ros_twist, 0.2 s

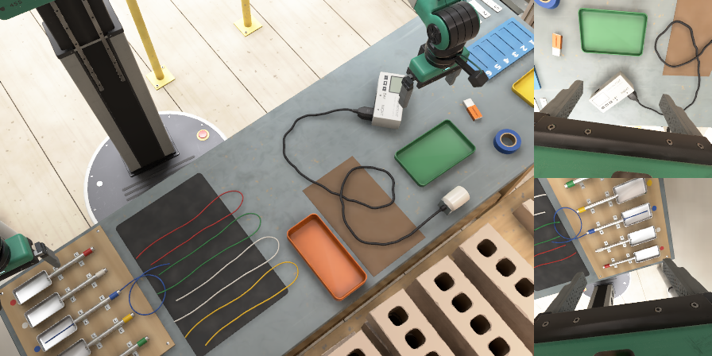R 486 -295 254, 0 0 -100, 0 -100 0, 110. L 500 605 238, 0 0 -100, 0 -100 0, 110. Base. Camera 947 32 1252, -38 16 -91, 46 89 -4

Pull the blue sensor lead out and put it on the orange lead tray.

right_twist: {linear: {x: 0.002, y: 0.000, z: -0.001}, angular: {x: 0.00, y: 0.00, z: 0.00}}
right_gripper: {position: 0.110}
left_twist: {linear: {x: 0.000, y: -0.094, z: -0.019}, angular: {x: -0.01, y: -0.06, z: -0.17}}
left_gripper: {position: 0.103}
cmd_vel: {linear: {x: 0.000, y: 0.000}, angular: {z: 0.00}}
